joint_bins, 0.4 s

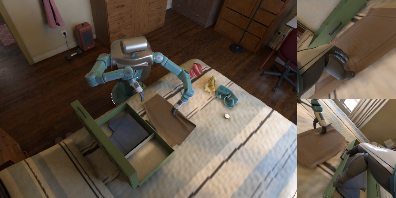R joints 126 22 -74 110 76 -84 56, 554 9 226, 0 0 -100, 84 55 0, 96, tips 16 -10 124, 21 103 125, 4 103 126. L joints 60 56 -22 92 85 -78 -39, 607 349 24, 0 1 -100, -57 82 1, 43, tips 15 -18 124, 21 -76 125, 4 -76 125. Torso joints 44. Base. Camera 1492 -147 1409, -59 16 -79, 16 98 7

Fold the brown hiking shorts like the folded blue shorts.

128 128 128 128 128 128 128 255 128 128 128 128 128 128 128 128 128 127 128 128 128 128 129 128 117 128 128 128 128 128 128 128 128 128 128 128 128 128
